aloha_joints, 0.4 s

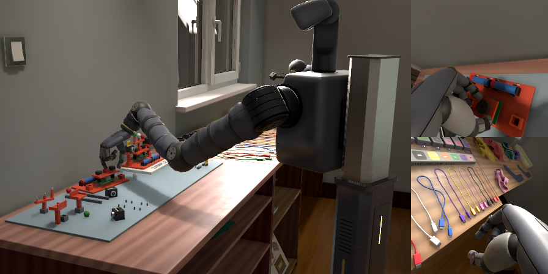R joints 64 66 -45 93 47 -92 49, 572 -498 211, -4 -8 -100, 81 -59 1, 13, tips 15 27 124, 15 66 126, 7 44 74, -10 40 66, -22 39 60. L joints 53 13 -19 63 -12 -100 65, 688 336 76, 0 0 -100, -42 -91 0, 18, tips 16 -24 124, 15 -70 126, 6 -43 74, -10 -40 66, -22 -39 59. Torso joints 609. Base. Camera -815 1218 551, 73 -65 -21, -66 -75 2
[0.931, 0.229, -0.324, 1.099, -0.207, -1.737, 1.142, 0.19, 0.016, -0.024, 0.124, 0.015, -0.070, 0.126, 0.006, -0.043, 0.074, -0.010, -0.040, 0.066, -0.022, -0.039, 0.059, 1.118, 1.152, -0.790, 1.626, 0.814, -1.599, 0.850, 0.13, 0.015, 0.027, 0.124, 0.015, 0.066, 0.126, 0.007, 0.044, 0.074, -0.010, 0.040, 0.066, -0.022, 0.039, 0.060, 0.609, 0.000, 0.000, 0.000]

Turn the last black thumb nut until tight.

[0.922, 0.238, -0.323, 1.118, -0.193, -1.726, 1.113, 0.07, 0.015, -0.031, 0.124, 0.015, -0.061, 0.125, 0.006, -0.043, 0.074, -0.010, -0.040, 0.066, -0.021, -0.039, 0.058, 1.118, 1.152, -0.790, 1.626, 0.814, -1.599, 0.850, 0.12, 0.015, 0.027, 0.124, 0.015, 0.066, 0.126, 0.006, 0.044, 0.074, -0.010, 0.040, 0.066, -0.021, 0.039, 0.060, 0.609, 0.000, 0.000, 0.000]
